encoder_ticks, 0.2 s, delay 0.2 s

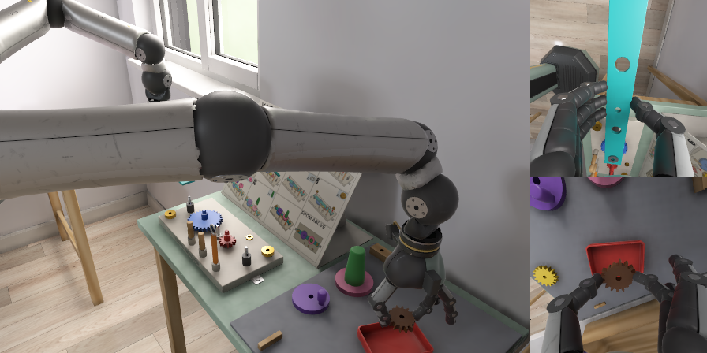R joints 98 31 -132 39 -69 34 120, 668 -455 886, 0 1 -100, 95 -31 0, 42, tips 0 -32 145, 23 78 145, 0 28 146, -23 78 145. L joints 114 47 -125 108 -71 13 -26, 495 285 915, -5 0 -100, 99 11 -5, 30, tips 0 24 145, 23 -23 146, 0 -23 146, -23 -23 146. Torso joints 714. Base. Camera 215 -770 1422, 45 76 -47, 86 -51 -1
3164,2397,544,2496,1263,2435,3417,42,0,-32,145,23,78,145,0,28,146,-23,78,145,3348,2584,630,3278,1241,2194,1754,30,0,24,145,23,-23,146,0,-23,146,-23,-23,146,714,0,0,2048

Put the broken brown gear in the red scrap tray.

3143,2395,552,2489,1281,2423,3422,27,0,-21,143,23,78,145,0,13,143,-23,78,145,3348,2584,630,3278,1241,2195,1754,15,0,1,136,23,-10,142,0,-9,141,-23,-9,141,714,0,0,2048
